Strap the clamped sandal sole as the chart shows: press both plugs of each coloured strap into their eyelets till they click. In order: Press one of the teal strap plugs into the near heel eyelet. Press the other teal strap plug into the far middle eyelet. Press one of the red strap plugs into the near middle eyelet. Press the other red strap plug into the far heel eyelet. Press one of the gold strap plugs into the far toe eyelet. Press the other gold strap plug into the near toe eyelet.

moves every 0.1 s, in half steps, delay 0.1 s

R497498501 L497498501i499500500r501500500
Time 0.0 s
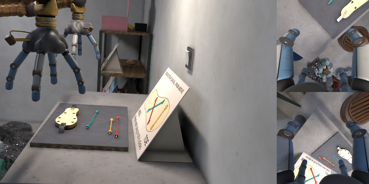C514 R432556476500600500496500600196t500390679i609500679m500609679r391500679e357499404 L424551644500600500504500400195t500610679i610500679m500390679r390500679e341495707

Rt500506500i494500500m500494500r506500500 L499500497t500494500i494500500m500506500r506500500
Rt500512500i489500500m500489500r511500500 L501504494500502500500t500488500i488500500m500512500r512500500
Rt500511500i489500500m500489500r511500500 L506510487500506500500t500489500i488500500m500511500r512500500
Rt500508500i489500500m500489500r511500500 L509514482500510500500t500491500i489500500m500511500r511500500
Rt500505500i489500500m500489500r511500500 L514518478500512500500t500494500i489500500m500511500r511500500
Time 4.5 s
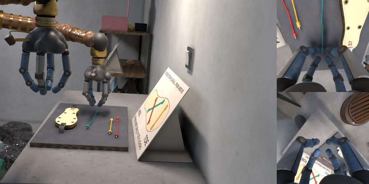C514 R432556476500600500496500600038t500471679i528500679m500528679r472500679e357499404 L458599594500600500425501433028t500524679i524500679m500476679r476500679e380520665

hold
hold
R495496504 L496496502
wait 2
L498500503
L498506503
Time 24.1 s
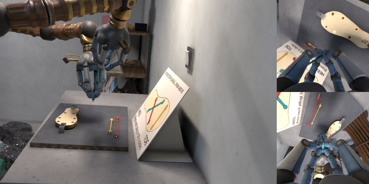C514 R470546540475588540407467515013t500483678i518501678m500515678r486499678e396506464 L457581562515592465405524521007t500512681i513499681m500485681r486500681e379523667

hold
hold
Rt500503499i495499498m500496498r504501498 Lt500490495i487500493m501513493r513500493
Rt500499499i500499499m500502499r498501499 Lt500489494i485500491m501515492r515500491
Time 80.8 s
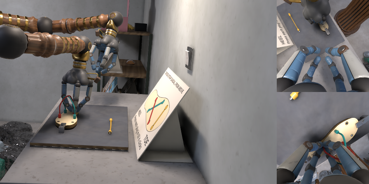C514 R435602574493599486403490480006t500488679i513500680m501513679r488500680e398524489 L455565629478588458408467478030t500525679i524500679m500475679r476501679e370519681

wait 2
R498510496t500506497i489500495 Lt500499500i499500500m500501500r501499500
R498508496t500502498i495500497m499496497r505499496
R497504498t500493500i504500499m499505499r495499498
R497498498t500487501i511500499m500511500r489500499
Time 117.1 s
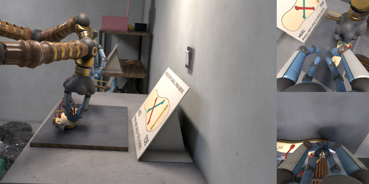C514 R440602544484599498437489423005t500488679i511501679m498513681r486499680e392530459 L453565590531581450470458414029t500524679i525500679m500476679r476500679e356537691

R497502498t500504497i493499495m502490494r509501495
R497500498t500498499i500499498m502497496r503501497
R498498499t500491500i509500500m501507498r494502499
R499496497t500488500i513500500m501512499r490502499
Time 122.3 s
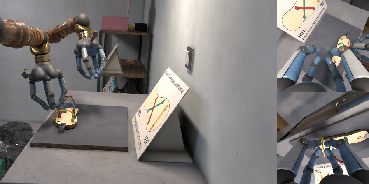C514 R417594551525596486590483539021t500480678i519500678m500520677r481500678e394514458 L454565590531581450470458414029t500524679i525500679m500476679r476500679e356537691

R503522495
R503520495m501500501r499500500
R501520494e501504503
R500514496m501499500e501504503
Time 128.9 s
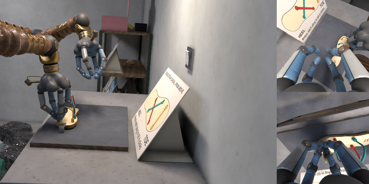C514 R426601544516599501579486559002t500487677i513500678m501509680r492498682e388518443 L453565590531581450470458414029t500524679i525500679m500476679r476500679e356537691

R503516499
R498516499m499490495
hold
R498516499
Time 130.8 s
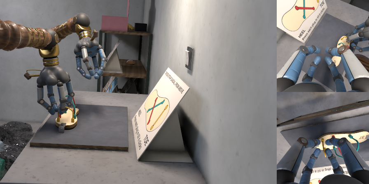C514 R425593544516599501579487559030t500475679i525500679m500525679r475500679e387514442 L454565590531581450470458414029t500524679i525500679m500476679r476500679e356537691

R481430500t500498500i502500500m500503500r497500500
R467430501t500492500i508500500m500508500r492500500
R455432500t500487500i513500500m500514500r487500500e498464499
R450436502t500488499i512500500m500512500r488500500e497460498
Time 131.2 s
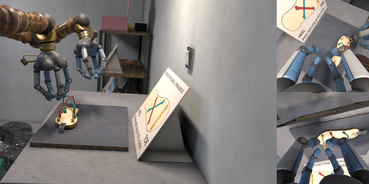C514 R421578544516599501579486559036t500472679i528500678m500527679r473500679e387506441 L454565590531581450470458414029t500524679i525500679m500476679r476500679e356537691

R450442502m500508500
R461458502t500497500
R476472501
R487488499
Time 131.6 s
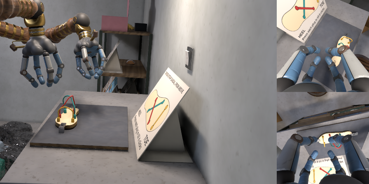C514 R411566544517599501579486559059t500460678i539500679m500539679r461500679e386498440 L453564590531581450470458414029t500524679i525500679m500476679r476500679e356537691

hold
hold
hold
hold
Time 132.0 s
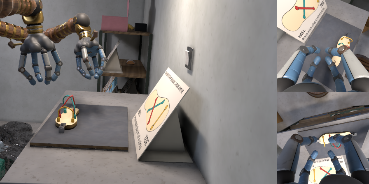C514 R410565544516599501579487559060t500460679i539500679m500539679r461500679e386497440 L454565590531581450470458414029t500524679i525500679m500476679r476500679e356537691

hold
hold
hold
hold
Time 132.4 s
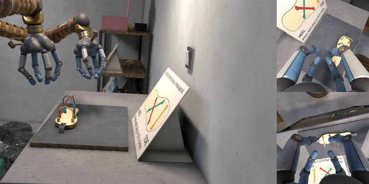C514 R410565544516599501579487559060t500460679i539500679m500539679r461500679e386497440 L454565590531581450470458414029t500524679i525500679m500476679r476500679e356537691

hold
hold
hold
hold
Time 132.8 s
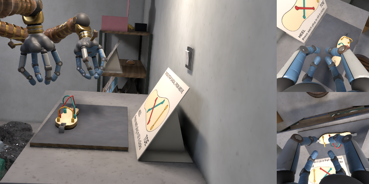C514 R410565544516599501579487559060t500460679i539500679m500539679r461500679e386497440 L454565590531581450470458414029t500524679i525500679m500476679r476500679e356537691

done
